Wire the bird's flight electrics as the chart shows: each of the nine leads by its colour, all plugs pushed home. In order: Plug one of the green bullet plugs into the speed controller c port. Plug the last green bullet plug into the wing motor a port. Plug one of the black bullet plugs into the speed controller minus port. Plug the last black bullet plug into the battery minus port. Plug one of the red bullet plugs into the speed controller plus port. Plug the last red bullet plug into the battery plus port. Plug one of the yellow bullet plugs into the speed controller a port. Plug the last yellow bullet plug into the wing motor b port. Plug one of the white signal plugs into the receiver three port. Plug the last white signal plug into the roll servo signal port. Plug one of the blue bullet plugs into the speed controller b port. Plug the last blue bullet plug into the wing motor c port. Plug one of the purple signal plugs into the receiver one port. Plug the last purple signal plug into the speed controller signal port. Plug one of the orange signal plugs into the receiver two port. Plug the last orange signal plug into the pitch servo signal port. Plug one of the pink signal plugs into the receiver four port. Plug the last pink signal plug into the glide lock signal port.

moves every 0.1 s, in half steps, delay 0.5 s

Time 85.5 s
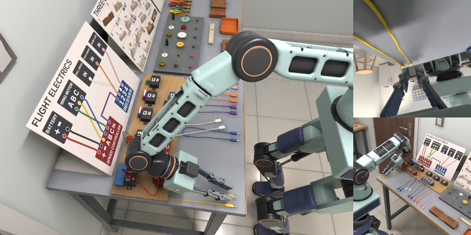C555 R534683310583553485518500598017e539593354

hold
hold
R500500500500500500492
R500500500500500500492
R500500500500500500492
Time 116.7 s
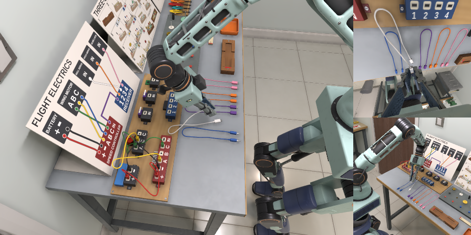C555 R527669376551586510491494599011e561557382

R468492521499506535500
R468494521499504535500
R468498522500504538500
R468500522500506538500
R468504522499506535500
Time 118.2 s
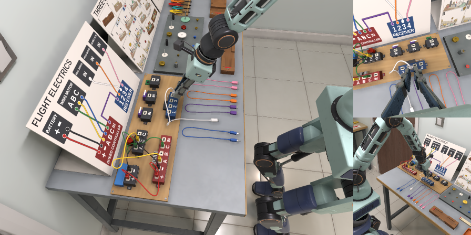C555 R501668394456590507513499599011e584536382

hold
hold
hold
hold
hold
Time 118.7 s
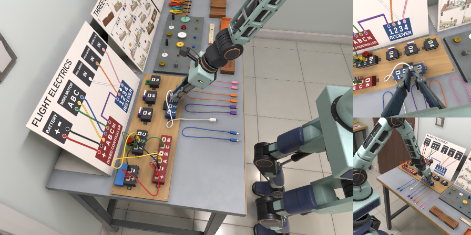C555 R500675397448585507514500599011e577539378

hold
hold
hold
R498504499
R497506497
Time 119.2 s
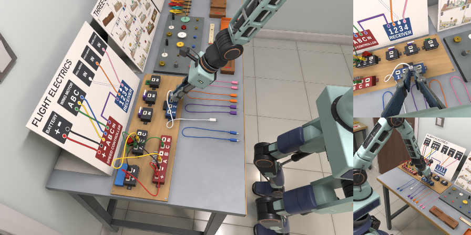C555 R500675397448585508514500599011e577539378

R499508497
R500508500
R500508500
R500510500
R500512500
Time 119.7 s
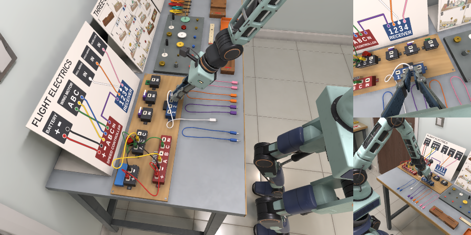C555 R500676397448585508514500599011e577539378

R500514500
R500518500e485510493
R500518500e484510492
R500514500
hold
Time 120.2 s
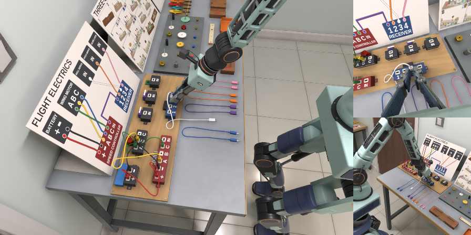C555 R499677396447585508514500599011e575541378

hold
hold
R500508500
R500504500
R500502500
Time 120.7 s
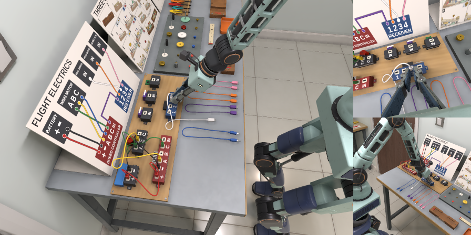C555 R499679396447584508514500599011e573542376

R501500498
hold
hold
R502500501500500500510
R502500501500500500504
hold
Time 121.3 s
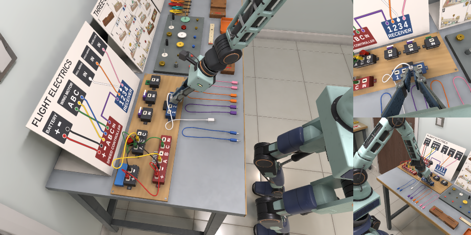C555 R499679396448585508514500599011e573541377

hold
R498500499
R498502499
R500498500
R503490499
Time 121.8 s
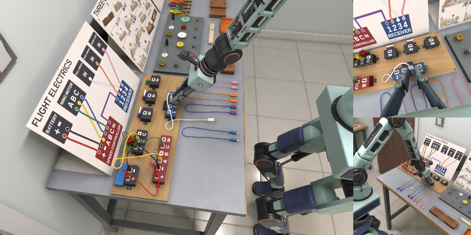C555 R500679396448585508514499599015e573541376

R507480499
R509470500
R511466496498500495509
R514466493498500486500
R517468492497500477500
R518476491497498468500
R518484489497498463500
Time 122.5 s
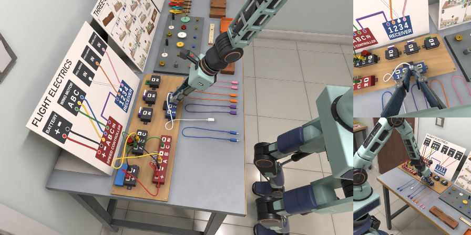C555 R500676396448585508514499599015e575540376

R519490487495498463500
R521494483494498464500
R521496483495498463500
R521500483495498463500
R521502483495498463500
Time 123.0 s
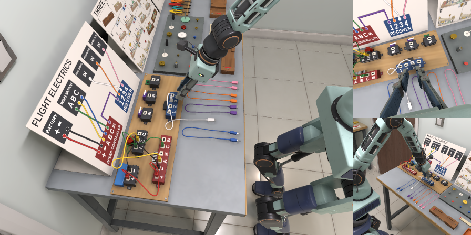C555 R505668394462592507513498599024e587536387

R522504486497498463500
R523506484497498463500
R521510483495498463500
R520510485497500463500
R522512486497498463500
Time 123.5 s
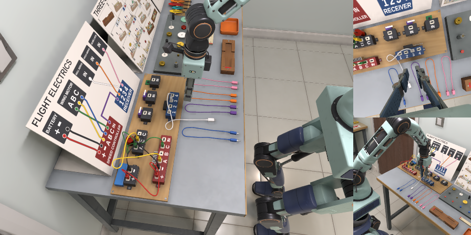C555 R510666390496600503511498599024e582542392

R521514483497498463500e448564498
R520516485497498463500
R519516487497498463500
R520520485497498463500
R519524487497498463500
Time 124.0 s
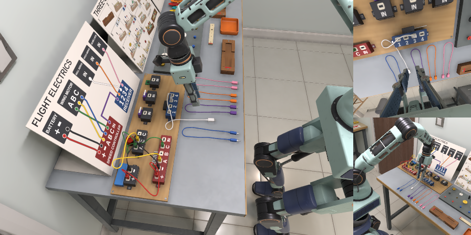C555 R516668386531595499509498600024e569554392

R518526489497498463500
R517528488497498463500
R513532491498498466500
R510534493497498472500
R506528496499500482500
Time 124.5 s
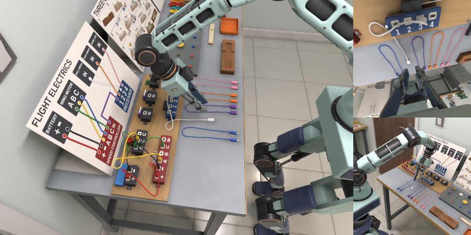C555 R522672382561579497506499600024e555572390

hold
hold
hold
hold
hold
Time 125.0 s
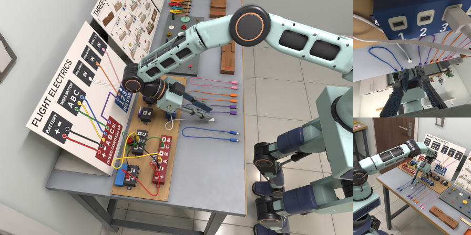C555 R525680379583555496504500600024e544597383

hold
hold
R497500501
hold
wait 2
R504510500498498499495
